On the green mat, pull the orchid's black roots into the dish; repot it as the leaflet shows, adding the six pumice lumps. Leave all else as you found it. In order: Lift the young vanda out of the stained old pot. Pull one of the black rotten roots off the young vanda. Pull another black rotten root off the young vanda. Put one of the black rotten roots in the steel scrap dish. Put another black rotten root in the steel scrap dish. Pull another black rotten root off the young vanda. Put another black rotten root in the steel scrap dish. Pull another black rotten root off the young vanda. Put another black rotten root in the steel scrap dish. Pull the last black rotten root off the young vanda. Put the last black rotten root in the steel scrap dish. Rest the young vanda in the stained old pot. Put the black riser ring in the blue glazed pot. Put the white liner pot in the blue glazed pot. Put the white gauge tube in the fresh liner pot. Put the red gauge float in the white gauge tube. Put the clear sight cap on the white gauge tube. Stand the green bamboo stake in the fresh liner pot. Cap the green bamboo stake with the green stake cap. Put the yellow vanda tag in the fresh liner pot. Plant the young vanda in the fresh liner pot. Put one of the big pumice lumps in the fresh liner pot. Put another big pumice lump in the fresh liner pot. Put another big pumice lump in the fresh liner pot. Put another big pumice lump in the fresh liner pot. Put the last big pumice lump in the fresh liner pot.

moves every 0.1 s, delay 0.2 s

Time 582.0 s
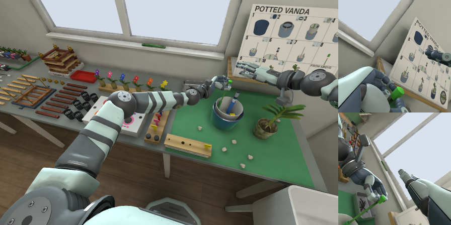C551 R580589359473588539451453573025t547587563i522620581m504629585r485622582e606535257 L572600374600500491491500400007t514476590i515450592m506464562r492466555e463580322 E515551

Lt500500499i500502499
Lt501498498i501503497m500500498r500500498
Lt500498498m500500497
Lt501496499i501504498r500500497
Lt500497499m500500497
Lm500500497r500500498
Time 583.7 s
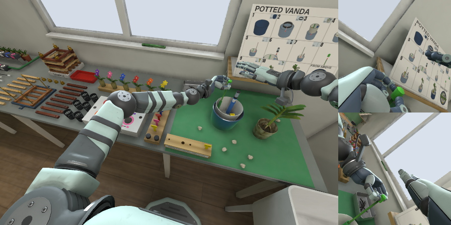C551 R580589359473588539451453573025t547587563i522620581m504629585r485622582e606535257 L571599374600500491491500400005t515474590i516451592m506463555r492465549e463579322 E515551

L499493499
hold
hold
hold
L498503499
L498508499
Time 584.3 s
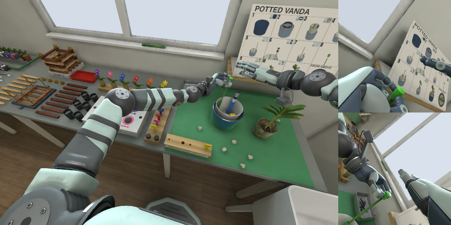C551 R580589359473588539451453573025t547587563i522620581m504629585r485622582e606535257 L572597374600500491491500400005t515474590i516451592m506463555r492465549e462577322 E515551

L499509498
L499507498
hold
L498500499
hold
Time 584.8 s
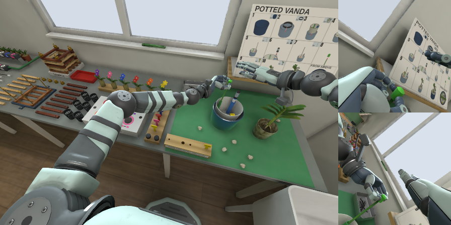C551 R580589359473588539451453573025t547587563i522620581m504629585r485622582e606535257 L572600374600500491491500400005t515474590i516451592m506463555r492465549e463580322 E515551

hold
Lt500499499i500502499
Lt499500500i500501500
Lt500501500i500499500
hold
Lt500501500i500499500
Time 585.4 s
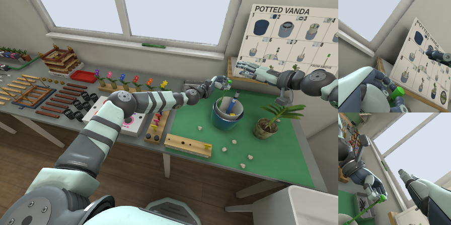C551 R580589359473588539451453573025t547587563i522620581m504629585r485622582e606535257 L571600374600500491491500400007t515476590i515450592m506463555r492465549e463580322 E515551

Lt500502500i500499500
Lt500506501i500494500
Lt499509501i499489499m500501503r500501503
Lt499509500i499489499m500500505r500501504
Lt499504499i498492499r500501504
Li499497500m500500504r500500503
Lt500499500r500500502
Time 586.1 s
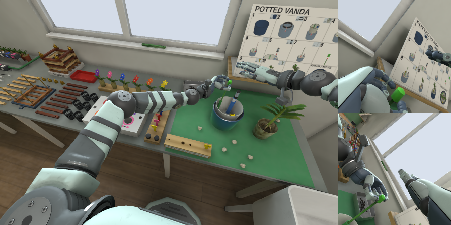C551 R580589359473588539451453573025t547587563i522620581m504629585r485622582e606535257 L571601374600500491491500400021t514485591i515439591m506463559r492466552e463580322 E515551

L492499500t500499500
L480500501
L470499501r500500501
L466498502m499500501
L473499501e479500501
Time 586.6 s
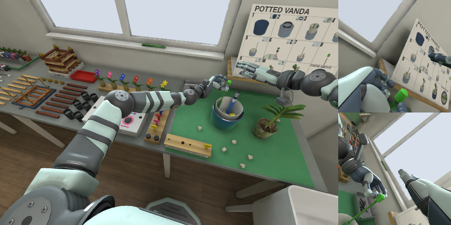C551 R580590359473588539451452573025t547587563i522620581m504629585r485622582e606535257 L566601375600500491491500400021t514484590i514438592m506463562r492466555e456578323 E515551

L487499499500500500500e489504500
Le499503500
L501500499
hold
hold
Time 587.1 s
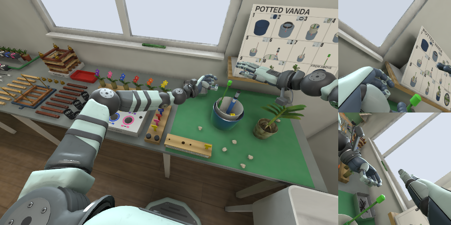C551 R580590359473588539451453573025t547587563i522620581m504629585r485622582e606535257 L558601375600500491491500400021t514484590i514438592m505463562r492466556e450578323 E515551

Rt502499501i500499502
Rt515484510i500492509m500495506r500493507
Rt518460525i499481517m501482514r502461520
Rt501436537i498474519m502472517r504424505
Rt465422534i498480513m502467514r506422472
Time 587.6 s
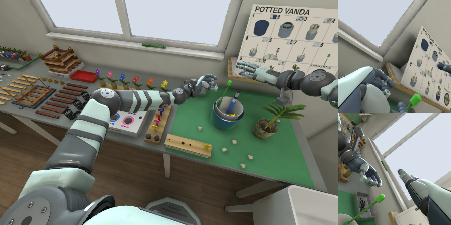C551 R580590359473588539451453573028t555581567i522617586m504626588r486618585e606535257 L558601375600500491491500400021t514484590i514438592m505463563r492466556e450578323 E515551

Rt450435520i499485508m501477507r505449457
Rt462459505r503483467
Rt481481498
Rt491493498r500500495
R500501501499502499500t495504500i500496501m500496500
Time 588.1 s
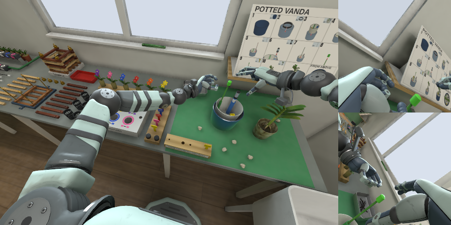C551 R580590359473588539451453573080t519494605i520591604m505591605r492534560e606535257 L558601375600500491491500400021t514484590i514438592m505463563r492466556e450578323 E515551

R501503504496506498500t496510501i500493501m500492500
R501505507493510498500t499511501i500490501m500490500r500500499
R502507508491513497500t499510500i500490500m500489500
R502508509490514497500t500510500i500489500m500489500
R502508510489514497500t500510500i500489500m500489500
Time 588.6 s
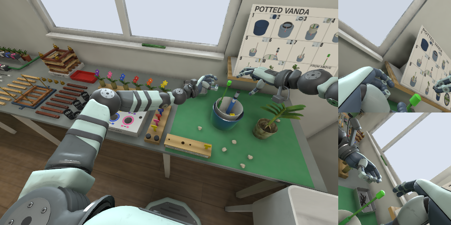C551 R581592362479591535459460582068t513500605i520581605m505582605r492534556e602532260 L558601375600500491491500400021t514484590i514438592m505463563r492466556e450578323 E515551

R502509511489514497500t500510500i500489500m500488500
R503509510490514496500t500505500i500493500m500489500
R503508510490514496500t500504500i500495500m500495500
R503508510489515497500t500503500i500496500m500496500
R503509510489514497500
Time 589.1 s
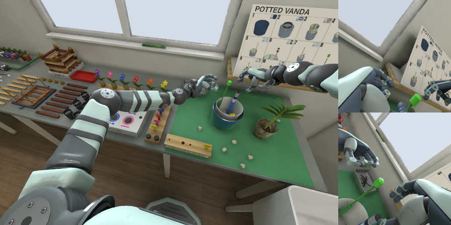C551 R584598367492598519481480596040t513513605i520566605m505565605r492534556e591529268 L558601375600500491491500400021t514484590i514438592m505463563r492466556e451578323 E515551

R504510510490514496500t500505499i500497499m500496499
R503515508492512497500t501517496i499491498m500491497r500500498
R501522505495507498500t500503500i500498500m500499500r500500499
R501521501498503499500t500497501i500502501m500503501r500500501
R500510499r500500501
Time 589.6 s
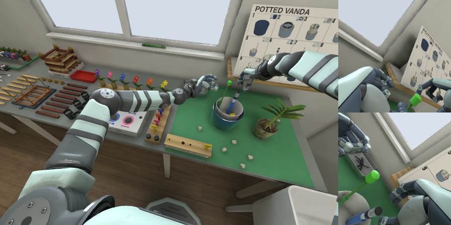C551 R586605372500600502504498600023t513523603i520559604m505558604r492534555e581534279 L558601375600500491491500400021t514484590i514438592m505463563r492466556e451578323 E515551

R499501498500500500500
Rt500498500
hold
hold
R500508500
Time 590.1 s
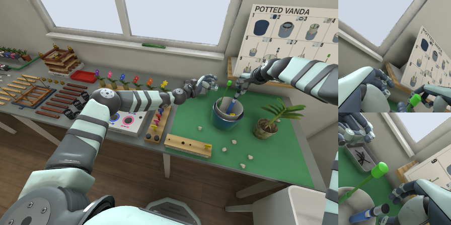C551 R586609373500600500506500600033t513517605i520563605m505563605r492534556e580535280 L558601375600500491491500400021t514484590i514438592m505463563r492466556e451578323 E515551

R501516501500501500500
R501517501
R500512500
R499506498
R499501498
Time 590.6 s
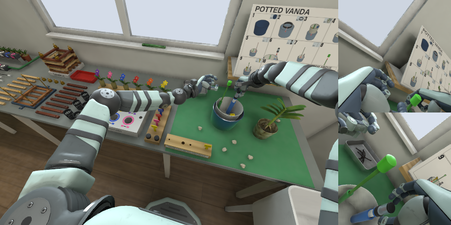C551 R586616373500600500507500600033t513516605i520563605m505563605r492534556e581539282 L558601375600500491491500400021t514484590i514438592m505463563r492466556e451578323 E515551

hold
hold
Rt500503500i500498500m500498500
Rt500506500i500495500m500495500
Ri500495500
Rt500505500i500495500m500495500
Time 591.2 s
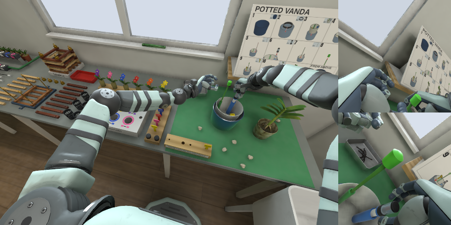C551 R586617373500600500507500600032t513517605i520562605m505562605r492534556e581539282 L558601375600500491491500400021t514484590i514438592m505463563r492466556e451578323 E515551

Rt500505500i500494500m500495500
Rt500504500i500494500m500495500
Rt500504500i500494500m500495500
Rt500505500i500494500m500495500
Rt500501500m500495500
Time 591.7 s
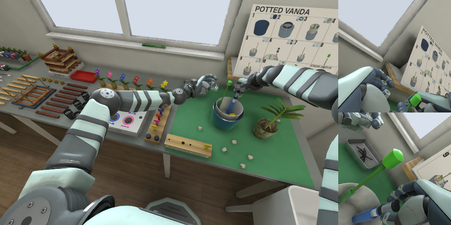C551 R586617373500600500507500600016t513525605i520553606m505554605r492534556e581539282 L558601375600500491491500400021t514484590i514438592m505463563r492466556e451578323 E515551

Ri500499500m500495500
Rt500504499i499497499m500499500
Rt501510498i499496499m500499499r500500499
Rt501513496i499494498m500498498r500500497
Rt501510497
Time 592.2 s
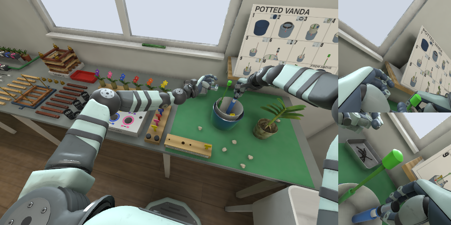C551 R586617373500600500507500600012t513525605i520550606m505550606r492534556e581539282 L558601375600500491491500400021t514484590i514438592m505463563r492466556e451578323 E515551

hold
Rr500500498
Rr500500498
Rt501510497r500500498
Rr500500498
Rm500496498r500500498
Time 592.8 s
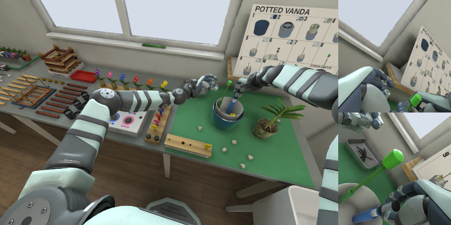C551 R586617373500600500507500600011t512527605i520550606m506550605r492534551e581539282 L558601375600500491491500400021t514484590i514438592m505463563r492466556e451578323 E515551

R500496498i499494498r500500498
R500493498r500501498
R499494499t502511497
R499497499
hold
Rm499496499r500501499
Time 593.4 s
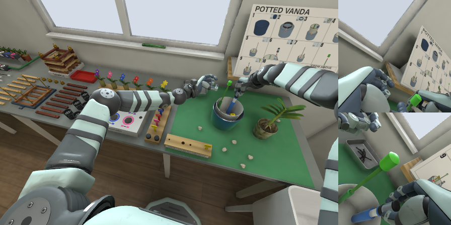C551 R586615373500600500507500600011t512527605i521550606m506550605r492535548e581538281 L558601375600500491491500400021t514484590i514438592m505463563r492466556e451578323 E515551

hold
R500503498
R500506498
R499504499
hold
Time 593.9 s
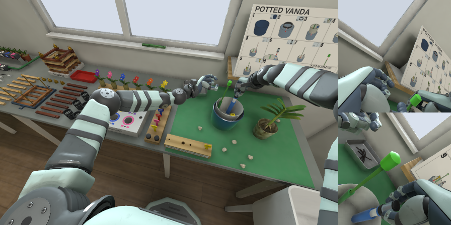C551 R586616373500600500507500600010t513527605i521550606m505550605r492536547e581539282 L558601375600500491491500400021t514484590i514438592m505463563r492466556e451578323 E515551

hold
hold
R500499498t501505499i499497499m500498499
Rt500501500i500499500m500499500
Rt500499500i500501500m500501500
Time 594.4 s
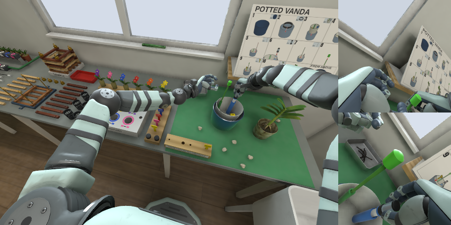C551 R586617373500600500507500600011t513527605i521550606m505550605r492536547e581539282 L558601375600500491491500400021t514484590i514438592m505463563r492466556e451578323 E515551

hold
Rt500499500i500501500m500502500
Ri500502500
Rt500495500i500505500m500505500
R499496499t500493500i499509500m500508500r500499504
R499486499t500492500i499509500m500509500
R499473499t500495500r500499505
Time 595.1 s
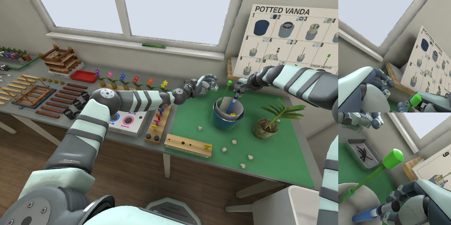C551 R586616373500600500507500600022t512521605i521556606m505555605r492535548e581539282 L558601375600500491491500400021t514484590i514438592m505463563r492466556e451578323 E515551

R499464498500502499500r500499505
R498462496501504499500
R492467487501505499500
R484476477501505499500r500500501
R477495468501505499500i500499500e499478481
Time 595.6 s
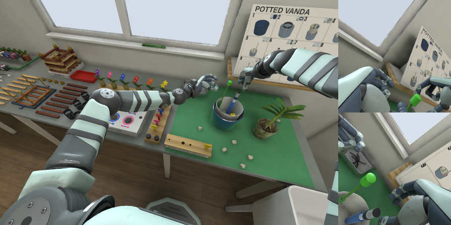C551 R585599371501600501511499599033t512517605i520562606m505562605r492534555e578529276 L558601375600500491491500400021t514484590i514438592m505463563r492466556e451578323 E515551

R474514462501504500500e501484483
R473523460501503500500e498488487
R472524461500503499500e495490491
R471523461500503499500
R471523460501503500500
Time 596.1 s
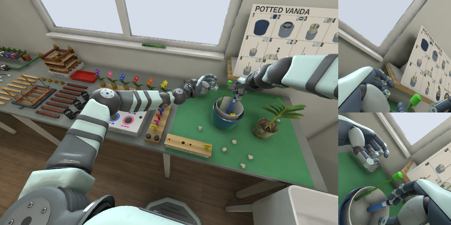C551 R571605352502600503519497598032t512516605i520561606m505562605r492534555e576519267 L558601375600500491491500400021t514484590i514438592m505463563r492466556e451578323 E515551

R472524460501503500500
R472523460500503499500
R472523460500503499500
R472524461501503499500
R473526463501503499500
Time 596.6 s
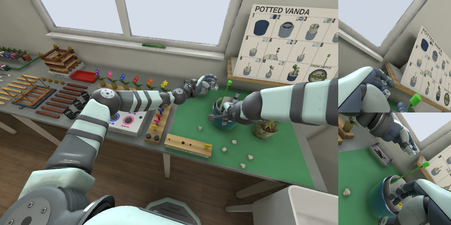C551 R555618331503600504525495597032t512516605i520561606m505562605r492534555e568516266 L558601375600500491491500400021t514484590i514438592m505463563r492466556e451578323 E515551

R476528467500503500500
R485529479
R494528490500501500500
R499518497
hold
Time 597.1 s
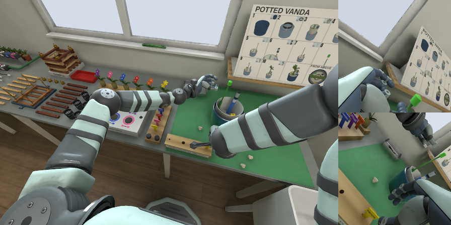C551 R545634317504600504529495596032t512516605i520561606m505562605r492534555e552522276 L558601376600500491491500400021t514484590i514438592m505463563r492466556e451579323 E515551

hold
hold
hold
hold
hold
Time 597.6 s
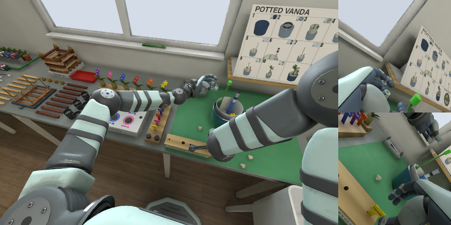C551 R545635317504600505529495596032t512516605i520561606m505562605r492534555e551524277 L558601375600500491491500400021t514484590i514438592m505463563r492466556e451578323 E515551

R501499499
R501499499
L500499498
hold
hold
R499510498501499500500t500505500i500495500m500496500
